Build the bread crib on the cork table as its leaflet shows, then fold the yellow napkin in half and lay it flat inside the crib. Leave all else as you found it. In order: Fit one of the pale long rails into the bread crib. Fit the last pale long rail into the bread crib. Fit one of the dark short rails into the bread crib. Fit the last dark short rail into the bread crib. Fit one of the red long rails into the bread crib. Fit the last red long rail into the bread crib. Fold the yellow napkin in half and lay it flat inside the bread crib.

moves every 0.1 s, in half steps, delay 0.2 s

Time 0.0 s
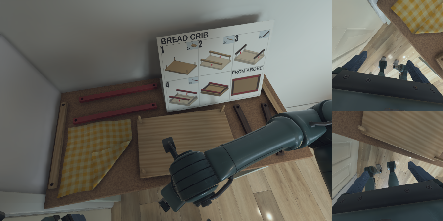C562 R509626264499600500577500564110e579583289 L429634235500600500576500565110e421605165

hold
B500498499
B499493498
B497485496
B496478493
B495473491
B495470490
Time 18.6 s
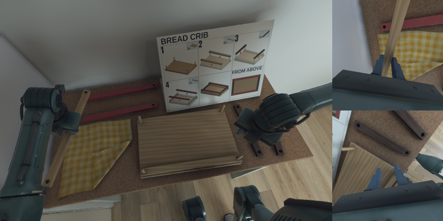C562 R570638306506599512585501447035e640584314 L420637309476597505595524479022e437591232

R570504534505464496500 L595498507500536497500
R568504532507464498500 L594498509498536496500e501496508
R570504531506464499500 L594500512498536496500
R567510531504464498500 L595500517500536497500
R559518528505466496500 L594500519500536497500
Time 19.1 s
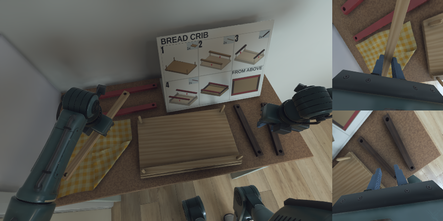C562 R587639314503598518597502475035e663584306 L443637311481598510585522451022e437591233

R547534521504474498500 L593500521497534498500
R538548516501482498500 L591502522497534498500
R523550510501492498500 L591502527498536499500
R508540503 L589504528498536499500e523504555
R502524501 L592504531498536499500e526502558
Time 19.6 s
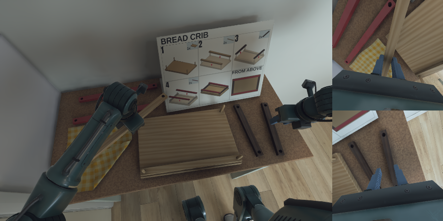C562 R601649320500598521600500499035e675588297 L471637317487598514561519423022e441593245

L591504532498534496500
L590504534497534498500
L589502535498536499500
L586502533498534499500
L579504528500532497500
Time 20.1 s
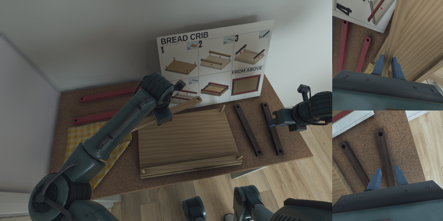C562 R601652321500598521600500499035e675590297 L494638325493599515536517408022e451595262

L564504521500526497500
L542502514500516500500
L521500509500508500500
hold
hold
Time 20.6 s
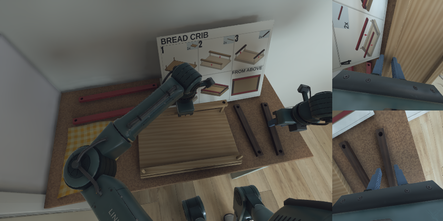C562 R601652321500598521600500499035e675590297 L511639332498599515513515402022e459596272

hold
L500502500506498499500
L500506503510498500500
L499508502508500499500
L497510500503500500500
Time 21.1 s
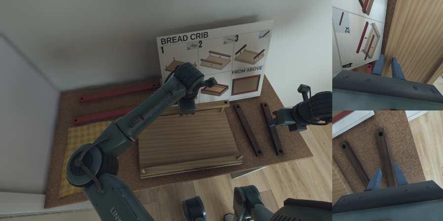C562 R601652321500598521600500499035e675590297 L511640332498598518514518403022e458597271

L500512500
L502514501
L500514500
L498516499
L500522500e500500500
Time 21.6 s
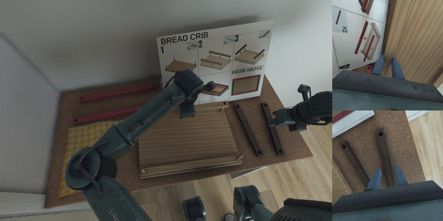C562 R601652321500598521600500499035e675590297 L511643332498598520514520403022e458598270

L500526500e498506496
L500526500e500510497
L500528500
L500530500
L500528497
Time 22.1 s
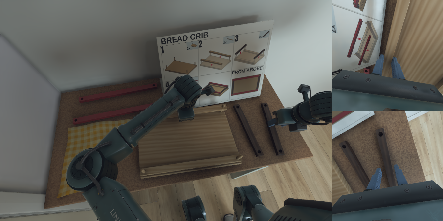C562 R601652321500598521600500499035e675590297 L511650332498598520514520403022e458600269

L500522500
L500512500
L500510500
hold
R500500500
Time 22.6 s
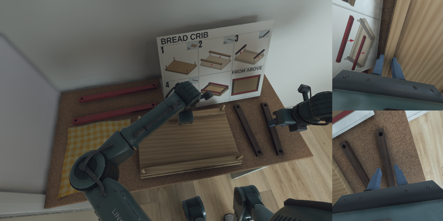C562 R601652320500598521600500499035e675590297 L511654332498598520513520403022e458602269

hold
L500510500501500498514
R499504502493500500500
R499508502487500500500
R500512500479500501500
R501518498473500499500
R500524500478498499500
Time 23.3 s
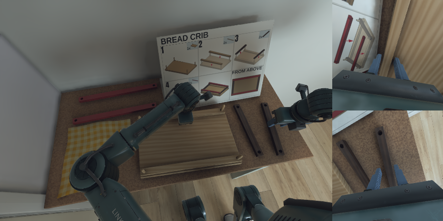C562 R601654321500600509600500499035e674590298 L511655332498598521513521403035e458603269

R500530500487498500500 L500500497
R503528500494500501500 L498486499
R500522500497500500464 L497466500
R500512500500500500500 L488440499
R500504500 L476430492497504500500
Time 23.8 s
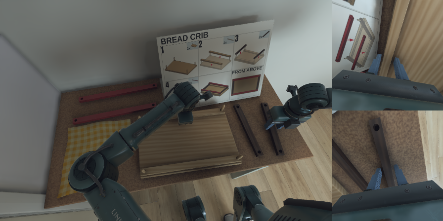C562 R601661321500600500600500500028e672593299 L511650332498598521514521403036e458601269

L461442488494516501500
L448462485492528501500
L436478481492534501500
R500498500 L427486480492536501500
R500484500 L421492478489536501500
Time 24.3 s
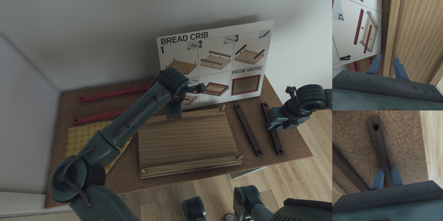C562 R601661321500600500600500500021e672593299 L497638328501599515492515401036e451595263

R500464500 L421494478489536501500
R499438502e502468501 L420494476490536503500e475482461
R493418500 L420496476492536504500
R469414494500498500500 L421496478494536505500
R442426491500496500500 L425496480492534504500
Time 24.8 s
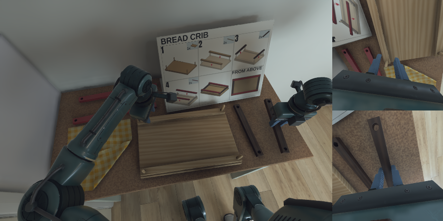C562 R601648321500600500600500500021e673587299 L477636322502600506462506408036e444591252

R417452487498494499500 L437496484492528504500
R401478485498492499500 L456498489495520504500
R397496484500490500500 L478500493498512503500
R395504482500490503500e402496536
R402512483500492503500e407496527 L500500500
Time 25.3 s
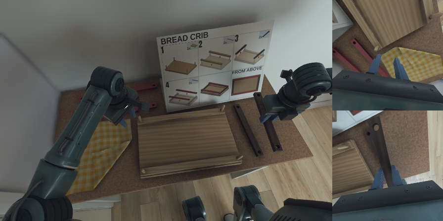C562 R578637317501600500600499506021e653583311 L463636318500600500442500418036e441591247

R411514485502492501500e414506520
R431510488502494501500e436508511
R453508492e458504506
R480504497500498500500
R494500501
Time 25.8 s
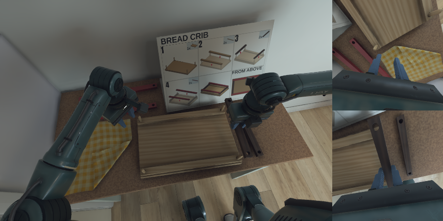C562 R556640313500600500599500512021e632584315 L463636318500600500442499419036e441590247

hold
R500500500
hold
R500502500499500502500
R500506500
R500508500
R500510500
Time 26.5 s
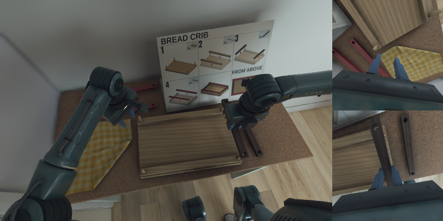C562 R556640313499600500599501513021e631584315 L463636318500600500442500419036e441590247

R500512500
R500514500
R500516500
R500516500
R500520500
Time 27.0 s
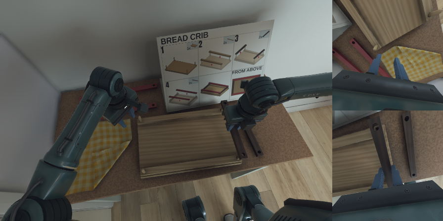C562 R556644313500600500599501513021e631586315 L463636318500600500442500419036e441590247

R500526500
R500528500
R500528500
R500520500
R500512500
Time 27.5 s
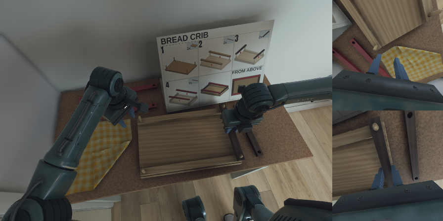C562 R556650313500600500599500513021e631589315 L463636318500600500442500419036e441590247

hold
hold
R500502500500500500514
hold
R500502500
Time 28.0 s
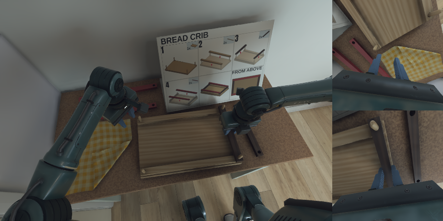C562 R556652313499600500599501513022e631590315 L463636318500600500442500419036e441590247

hold
R500494500 L509500502
R500480500 L524500501500504500500
R504462495 L548500499500510500500
R507444488500500500503 L573502500500514500500
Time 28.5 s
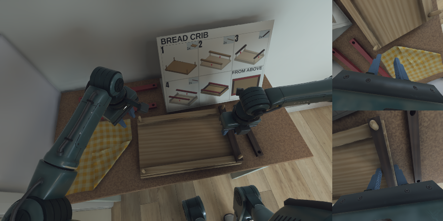C562 R556650313500600500599501513035e631589315 L465636318500600500441500419036e442591248

R516442467 L593502501500518500500
R528456441 L600502501500518500500
R536472424 L603502501500520500500e526500545
R539482416 L606504500500520500500
R539488419 L607504502500520500500
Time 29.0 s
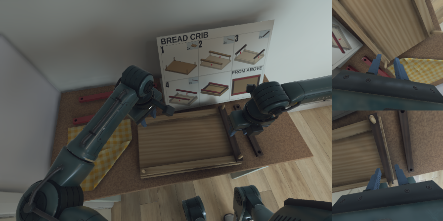C562 R561639304499600500599501513038e636583315 L487636318499600500430500428036e447592258

R536492424 L607504502498520499500
R528494441e504486498 L604504502500520497500
R520496457e501486498 L606504500501520498500
R511498476e498494499 L606504500500520500500
R504500488e496500499 L606504503500520500500
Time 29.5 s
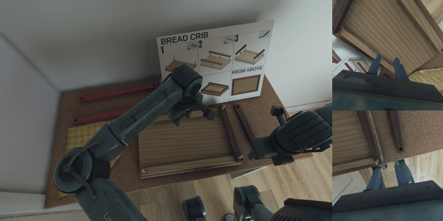C562 R570636284499600501599500513038e639580314 L516637319500600500418500443036e460594273

Re497506500 L606504503501520498500
L606504500501520498500
L606504500500520500500
L604504502500520500500
L604506502501522498500
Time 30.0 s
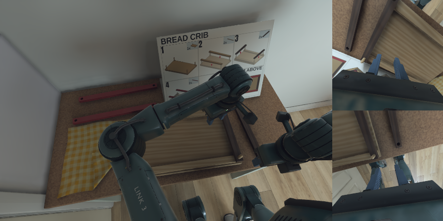C562 R571636282500600500599500513038e638581314 L546639319500600500408500460036e482594287

L604514502501522498500
L590530501500518500500
L570554501500512500500
L542562502501506498500e536520502
L519552502e516518499
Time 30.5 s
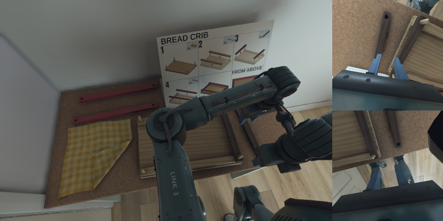C562 R571636282500600500599500513038e638581314 L574646319499600500402499478036e504597293

L504530501
L500514500
hold
hold
hold
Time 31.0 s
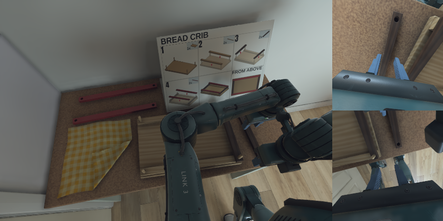C562 R570636282500600500599500513038e638581314 L576654320500600500402500479036e506600292

L500508500500502500500
L500518500
L500526500
L500528500
L500526500
L500520500
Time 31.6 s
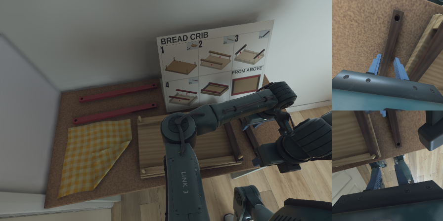C562 R571636282500600500599500513038e638581314 L576658320500600500402500480036e506602292

L500510500
L500504500
hold
L500500500500500500464
hold
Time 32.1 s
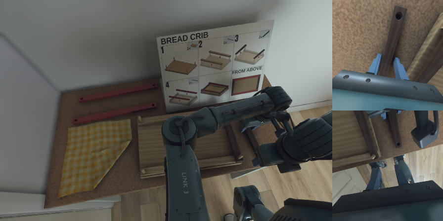C562 R571636282500600500599500513038e638581314 L576661320500600500402500480036e507604291

hold
hold
hold
hold
L500492500
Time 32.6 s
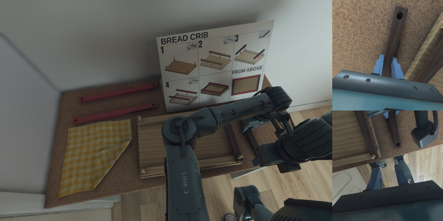C562 R571636282500600500599500513038e638581314 L576661320500600500402500480021e507604291

L500476500
L496452499
L491428498
L475418496
L450420492499502502500
L427438487
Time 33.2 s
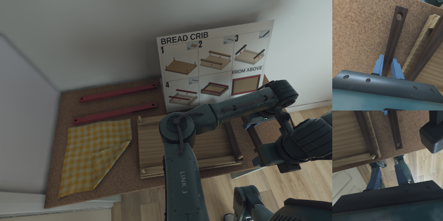C562 R571636282500600500599500513038e638581314 L574647319500600501402500480021e503597292

L409462483
L401482482500502500500e405490473
L398492482e404494464
L396496481499502502500e409498458
L396498481e414500451
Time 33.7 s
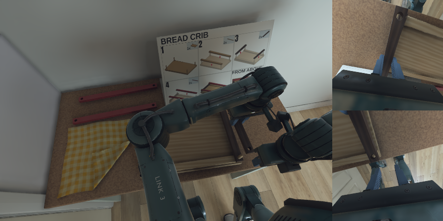C562 R571636282499600500599501513038e638581314 L552637316500600501402500482021e480593287

L397500484499502502500e414498444
R500500500 L397500484
L398502482498502499500
L398504482498502499500
L399504483500502500500
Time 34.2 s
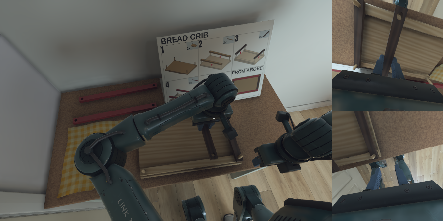C562 R571636282499600500599501513038e638581314 L524637311500600501401500483021e458593271

L399506483
L397508484499502502500
L397508484
L401508485500502500500
L407508484
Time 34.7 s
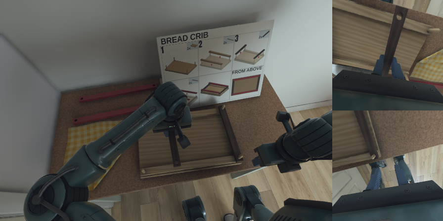C562 R570636282500600500599500513038e638581314 L495638306500600500401500485021e443593250

L423506486
L444504490
L468502496502502501500
hold
hold
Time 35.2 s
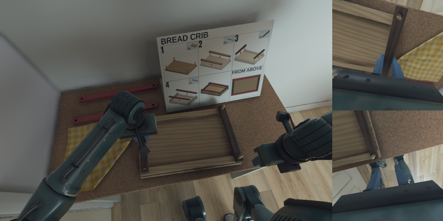C562 R571636282500600500599500513038e638581314 L474640302500600500401500487021e438592237

L500500500
L500500500
hold
L500504500497498500500
L499508502
L500510500500500500500
